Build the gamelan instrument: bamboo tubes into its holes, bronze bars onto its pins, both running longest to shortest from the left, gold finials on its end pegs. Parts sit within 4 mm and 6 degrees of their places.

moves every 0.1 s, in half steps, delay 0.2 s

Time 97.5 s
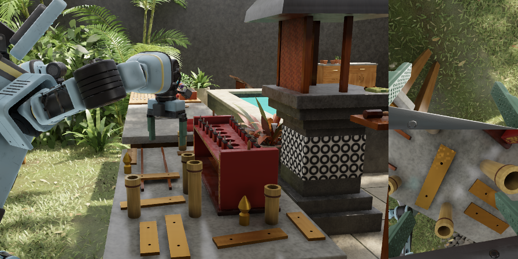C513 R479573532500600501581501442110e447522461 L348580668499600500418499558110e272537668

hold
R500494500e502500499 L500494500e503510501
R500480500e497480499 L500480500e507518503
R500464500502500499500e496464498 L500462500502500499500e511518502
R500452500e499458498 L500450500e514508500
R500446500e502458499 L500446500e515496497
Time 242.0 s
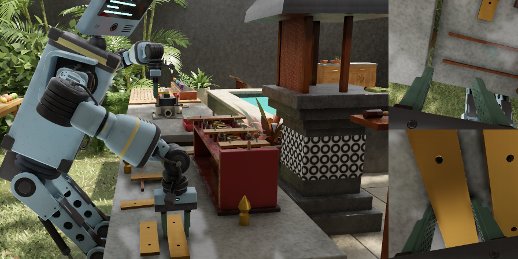C513 R487628484500600500401500486048e421533474 L453561703500600500514500401054e403518761

R512412543500486500500
R517406559500484500500
R518408565500482500500
R519408570500480500500
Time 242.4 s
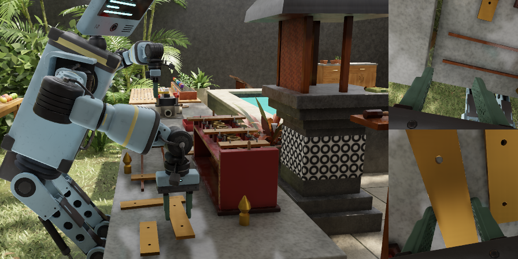C513 R489614491500600500402500479048e418532473 L453561703500600500514500401054e403518761

R519408570502478499500
R517410571502478499500
R519410570499480498500
R520412571499480498500e548484513
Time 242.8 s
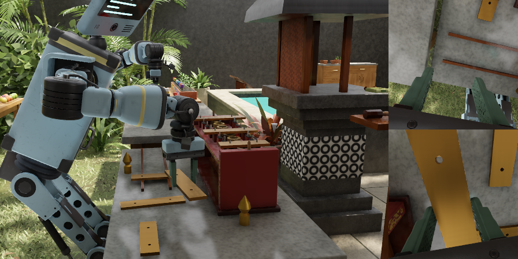C513 R493595506500600500407500464048e422531474 L453561703500600500514500401054e403518761

R518414572500478500500e553478517 Le496492498
R521420576500476500500e561476521
R520432581500476500500
R524442591500474500500
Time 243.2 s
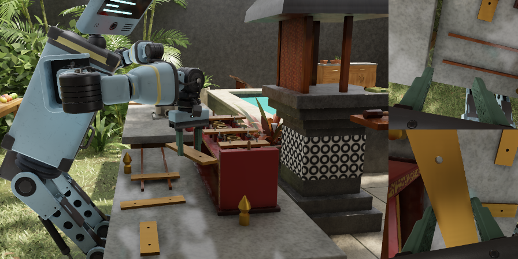C513 R497577521500600500414500449048e431528477 L453561703500600500514500401054e403516761

R525458597500470500500
R527472603502470499500
R526484604502470499500e577484559
R527492606500468500500e572480562
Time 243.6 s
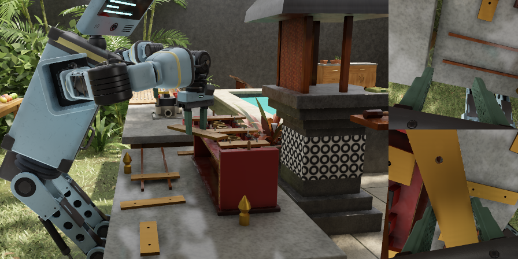C513 R502567542500600499426500432048e447523484 L453561703500600500514500401054e403517761

R527494606500468500500 Le500502500
R527494606502468499500
R524496605500468500500e562494579
R527492606502470499500e555486583
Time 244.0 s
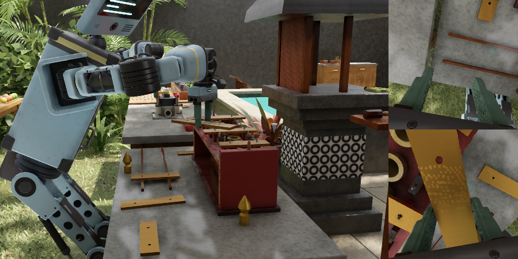C513 R508566565500600499445499417048e464520499 L453561703500600500514500401054e403517761

R527496606500470500500e550492587
R526496604500468500500e546494595
R526494604500468500500e538498593
R528492604502468499500e531496598
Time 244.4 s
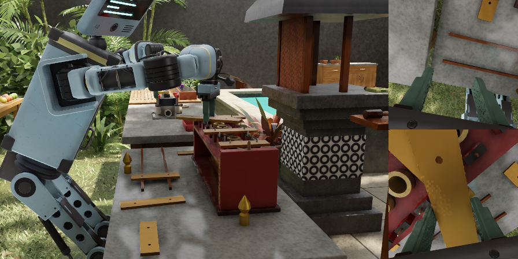C513 R514566588500600499466499406048e477519517 L453561703500600500514500401054e403517761

R526498604500470500500e526498604
R528494604502470499500e518494607
R527496603502468499500e511496611
R525496597502472499500e503500607
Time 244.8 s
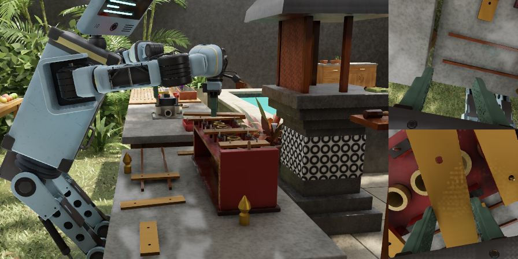C513 R520566612499600500490500400048e484519540 L453561703500600500514500401054e403517761

R522500585501476497500e497502597
R515504557499482498500e494504572
R509502530500490500500e495502542
R506502508e497504514
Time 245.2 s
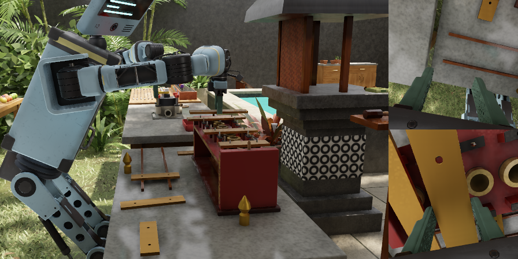C513 R525567632500600500511500401048e486519563 L453561703500600500514500401054e403517761

R504496499502500499500e500498500
Re499496496
hold
hold
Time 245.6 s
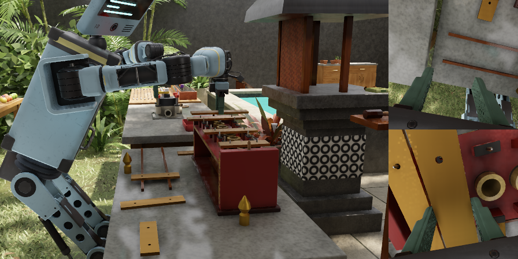C513 R526568634500600500514500401048e485520569 L453561703500600500514500401054e403517761

R498504501499500498500
R498514501498500497500
R497518502
R497514499
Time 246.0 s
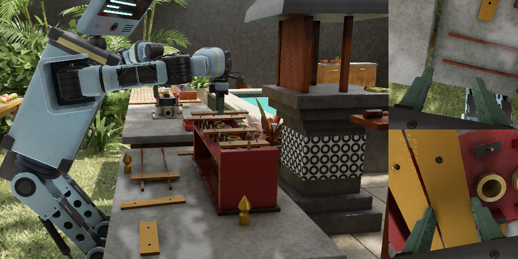C513 R526570634501600500514500401048e485520569 L453561703500600500514500401054e403517761

R499514498
R500514500
R500514500
R499512498
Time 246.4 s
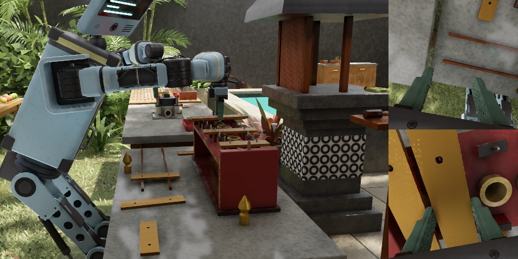C513 R526574635501600499514499401048e485523568 L453561703500600500514500401054e403517761

R499506498
hold
hold
R498498501502500499510
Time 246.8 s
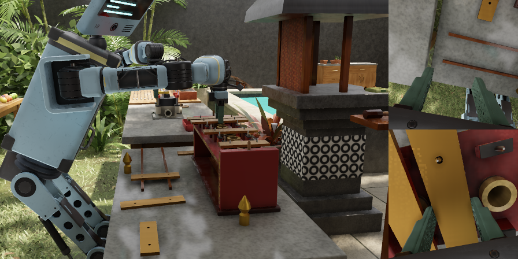C513 R526577634501600499514499401048e485525568 L453561703500600500514500401054e403517761

R498500501502500499506
hold
hold
R501500497
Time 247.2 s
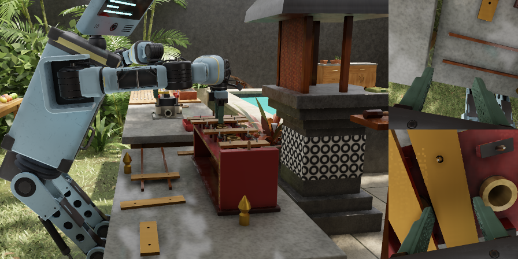C513 R526577635502600500514500401054e486525568 L453561703500600500514500401054e403517761

R499488496 L506500498
R494474492 L515504497
R482468471 L532520493
R468470447e505474433 L548538489
R457474427 L565554484
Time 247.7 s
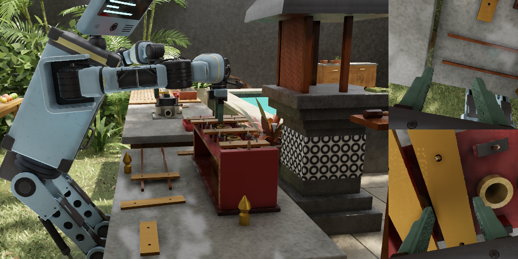C513 R525574634502600500514500401054e486524566 L454561703500600500514500401054e404517760

R450478418 L574564483499500498512
R447484413 L576570484
R447484413 L576570484
R446486411 L576570484
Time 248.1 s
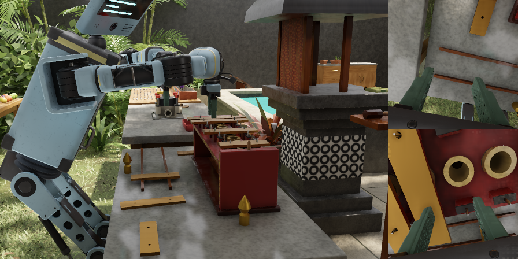C513 R518569622502600500514500401054e486520548 L465570700500600500514500401054e416518757

R446486411 L578568483
R447486413e466492412 L578570483
R447486413499500503500e460490414 L576570484e563522457
R447486413 L576570484
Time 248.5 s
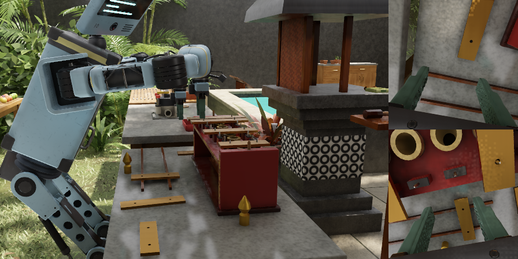C513 R505566600502600500514500401054e481519526 L484588696500600500514500401066e430523750

R447484413 L576566484
R447486413 L572568484
R447486413 L563560486
R447486413 L542548490
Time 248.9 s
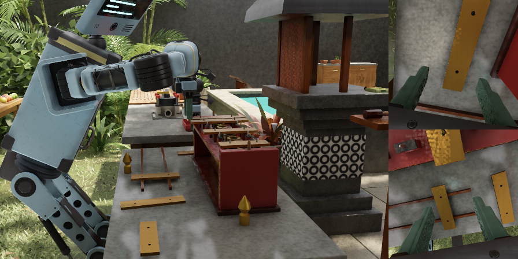C513 R494562581501600500514500401054e470518507 L500603693499600500514500401066e443529740

R448486414 L524532496
R452490424 L512516499
R459496434
R474502455498500501500
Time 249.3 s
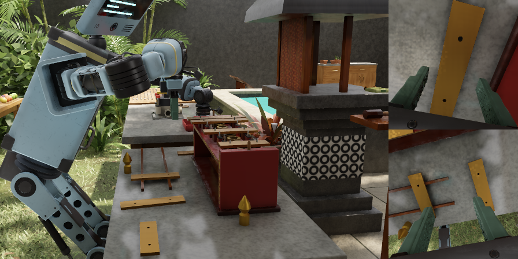C513 R482559562501600501514501401054e455520490 L510614691500600500514500401066e450536732

R486508476
R494508492
hold
R500500500
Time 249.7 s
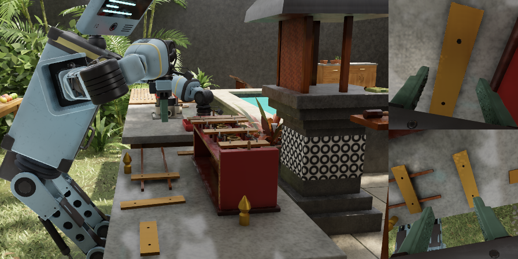C513 R476560552501600500514500401054e444522483 L511615691500600500514500401066e450536732

hold
hold
L494508499
L487518499
L479532498e496508505
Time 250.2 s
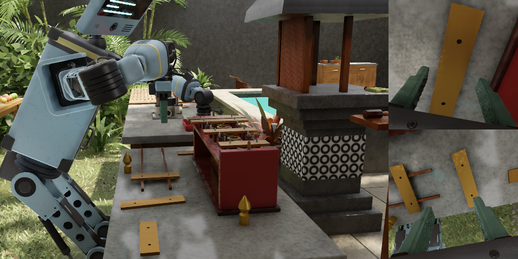C513 R475560551500600500514500401054e443522482 L511615691500600500514500401066e450536732

Re500494500 L476542497e497512502
L482544498
L492538498
L496530498
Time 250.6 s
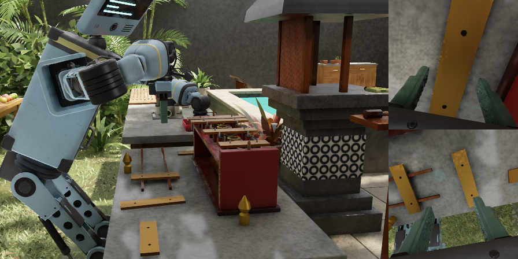C513 R475560551501600500514500401054e443522482 L506622690500600500514500401066e449538733

L500518500
L500508500
hold
hold
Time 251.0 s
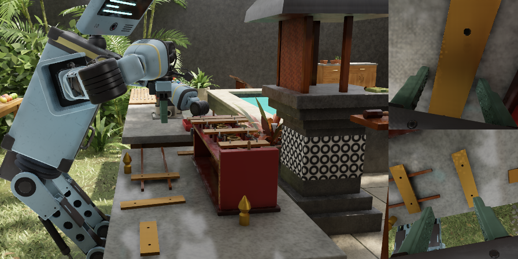C513 R475560551500600500514500401054e443522482 L506628690500600500514500401066e449542732

L500504500500500500460
L500504500500500500460
L499502496498500501460
L499502498498500501460
L499500498498500501490
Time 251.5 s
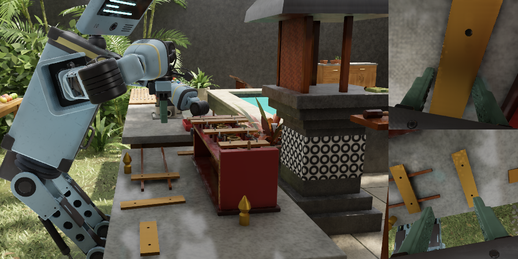C513 R475560551501600500514500401054e443522482 L506628690500600501514500401048e449542732

L499488498498500501490
L499470498500500500490
L502436499
L502410499e493452517
L502390499e495444513
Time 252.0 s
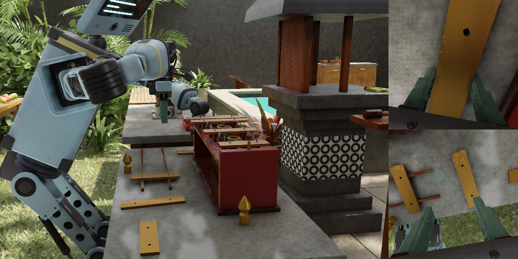C513 R476560551500600500514500401054e443522482 L505626690500600500514500401048e449541733

L502386499e492446513
L504386495e495446506
L503392493e495452503
L508388487e501450494
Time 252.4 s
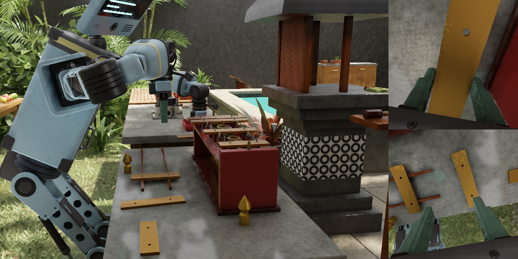C513 R476560551501600500514500401054e443522482 L506605690500600500514500401048e447530736

L509394482e505454489
L516396470e512456479
L518406459e521458466
L528424442e532464451
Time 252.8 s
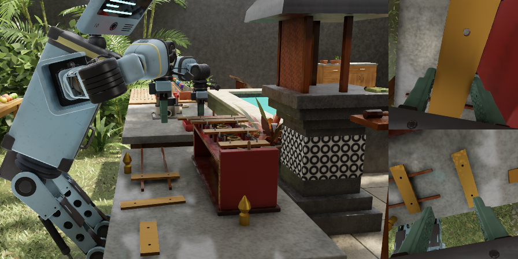C513 R476560552500600500514500401054e443522482 L507582687500600500514500401048e447520735

L535452427e540476438
L540482417e545492425
L544494409e547494414
L544504406e542506410
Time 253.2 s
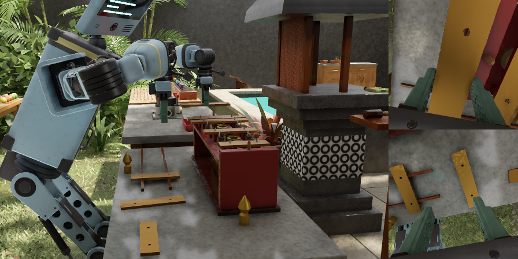C513 R475560551500600500514500401054e443522482 L513567675500600500514501401048e454513725

L544502406e539508402
L542500413e532508402
L539502422e523504406
L528502442
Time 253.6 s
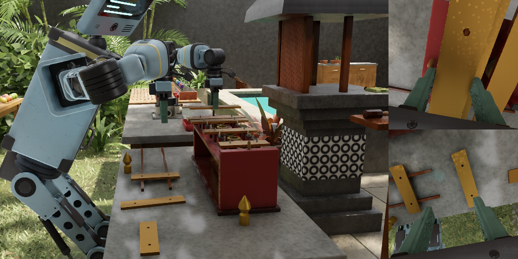C513 R476560551500600500514500401054e443522482 L522567655500600500514501401048e464514704

L518498463
L509496484
hold
L501494502
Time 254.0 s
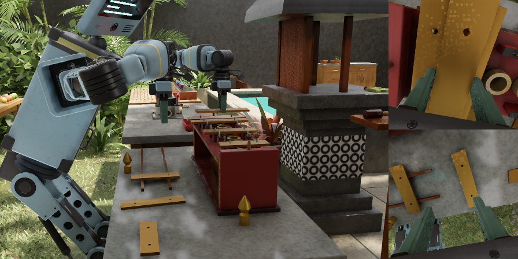C513 R476560551500600500514500401054e443522482 L529568642500600501514501401048e467515688

hold
hold
hold
B499496500
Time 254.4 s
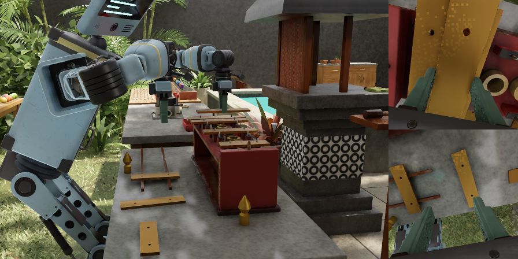C513 R476560551500600500514500401054e443522482 L529569641500600500514500401048e467516687

B497488500
B495480500
B493474500
B492471500
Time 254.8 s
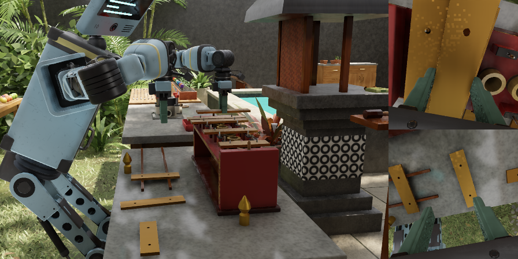C513 R475560550500600500514500401054e443522480 L529569640500600500514500401048e467516685

B492471500
B493473500
B494478500
B496485500
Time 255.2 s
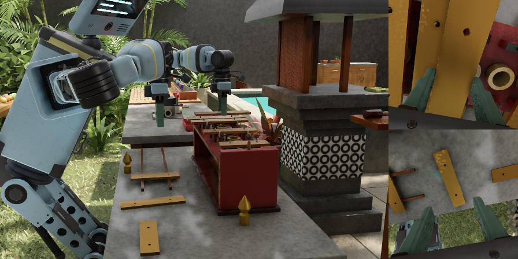C513 R474560535500600500514500401054e442522468 L527569625500600501514500401048e466516672

B498493500
hold
hold
hold
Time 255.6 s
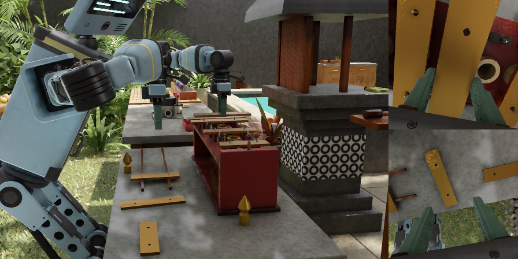C513 R473560529500600500514500401054e441522460 L527568618500600501514501401048e465516665

hold
hold
hold
hold
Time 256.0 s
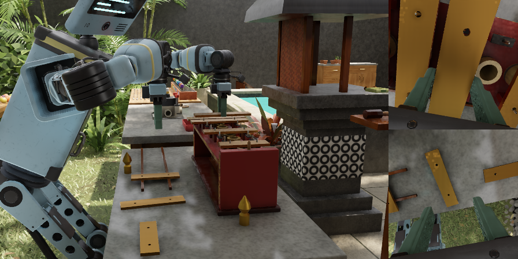C513 R473560530500600500514500401054e441522461 L527569619500600500514500401048e465516665

L500506500
L501518502
L501522502
L499516503
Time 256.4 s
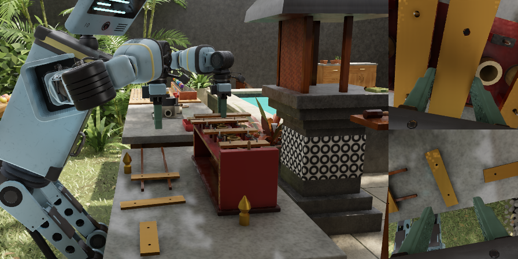C513 R473560530500600500514500401054e441522461 L527570619500600500514500401048e465516665

L498514501
L497514499
L499516498501500502500
L500514500
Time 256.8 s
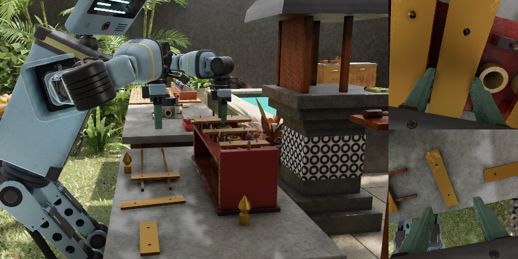C513 R473560530500600500514500401054e441522460 L527575620500600500514500401048e465519666

L500506500
hold
hold
L497500499500500500510
L497500499500500500506
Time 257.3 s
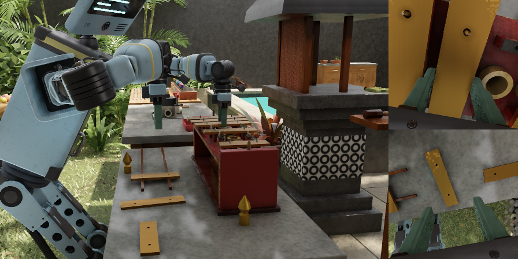C513 R473560530500600500514500401054e441522460 L527578620500600501514501401048e466521665

hold
hold
L500500500
R501498497500502500500 L500488500
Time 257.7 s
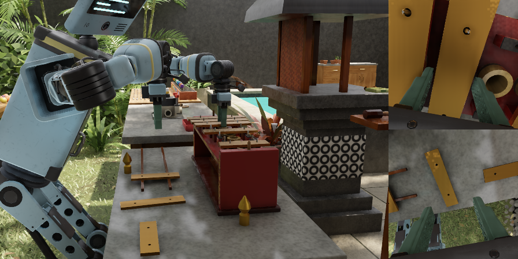C513 R473560530500600500514500401054e441522460 L527578620500600501514501401054e466521666

R500498493500508500500 L498474501
R499508484500516500500 L490470510
R497520475500524500500 L478474520
R496532469500530500500 L456480538e482474573
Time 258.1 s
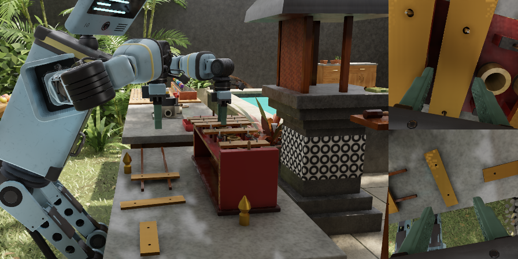C513 R473560529500600500511500401054e440522460 L527576620500600501514501401054e465520666

R497540463500534500512 L436482552e474470593
R497542463500536500500 L426484561
R497542463500538500500 L422484563
R497544463500538500500 L419488566
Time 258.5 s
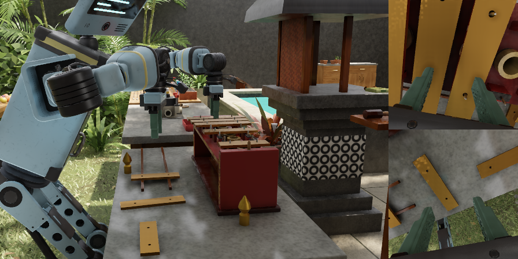C513 R472565523500600500493500400054e433525456 L520571626500600501514501401054e462515680

R497542461500536500500 L419486566
R495542462500536500500 L420484567498500501500e443490586
R497542463500536500500 L420484567e438488579
R497542463500536500500 L421486565e435494574
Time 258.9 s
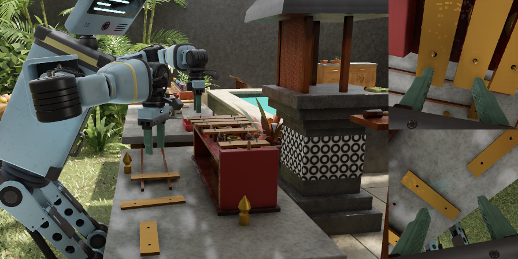C513 R472576514500600500462500408066e423528453 L500568641500600501514501401054e452512701

R498542462500536500500 L421488565e431498569
R497542461500536500500 L419486566e425498567
R498542462500538500500 L420484567
R497544463500538500500 L420486567
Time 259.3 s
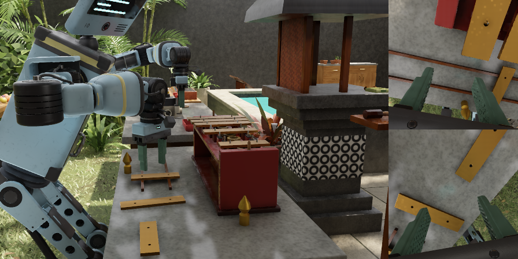C513 R471586505500600501438500422066e415530451 L483564656501600500514500401054e438511718

R498542462500536500500 L422486566
R497542461500536500500 L421486565
R495542462498536501500 L426486561
R497542463498536501500 L440490551
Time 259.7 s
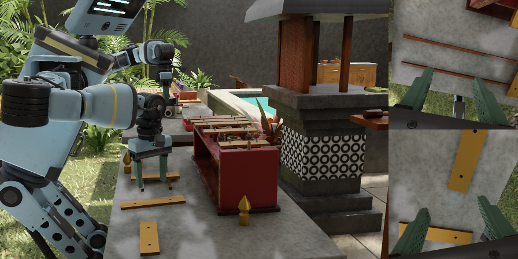C513 R470596497500600501418501442066e408530450 L466561670501600500514500401054e419513731

R498542462500536500500 L456496538
R498544462499534498500 L476506521
R497542468499532498500 L491512508
R500538478500522500500e497508499 L498510501e498502501
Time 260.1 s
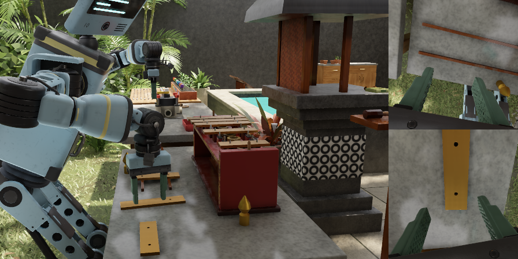C513 R469605488500600500406500467066e405530450 L452559681500600500514500401054e402517738

R501528487500512500500 Le498498501
R501514494500506500500
hold
hold
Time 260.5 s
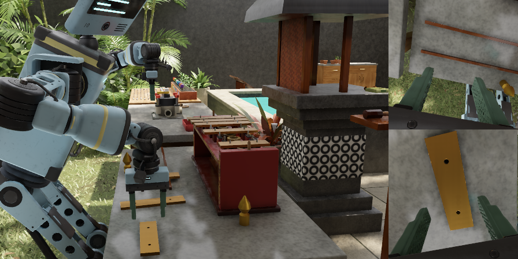C513 R469613483500600500401500484066e404531450 L451561682500600500514500401054e400518739

R500500500
R500504500
R501516497
R500532493
R502548492
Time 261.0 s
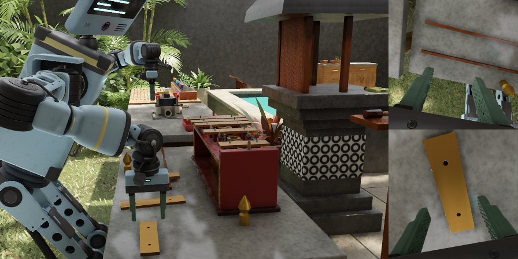C513 R469614483500600500401500485066e404531450 L451561682500600500514500401054e400518739

R502558492
R501548494
R499530498
R500514500
